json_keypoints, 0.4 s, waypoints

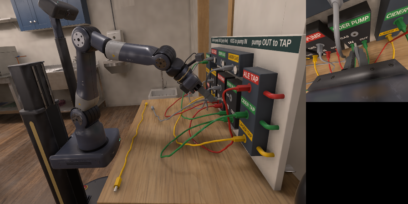R 636 -142 183, 71 -1 -70, -2 -100 -1, 17. Base. Camera 489 -757 404, -10 94 -34, 99 7 -10
{"arm": {"points": [551.0, -140.4, 267.9, 636.5, -123.4, 183.5, 635.7, -160.2, 183.3]}, "base": [0.0, 0.0, 0.000]}

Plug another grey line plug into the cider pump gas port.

{"arm": {"points": [570.3, -146.0, 272.3, 655.5, -137.2, 187.7, 655.1, -157.7, 187.6]}, "base": [-0.1, 0.0, 0.000]}
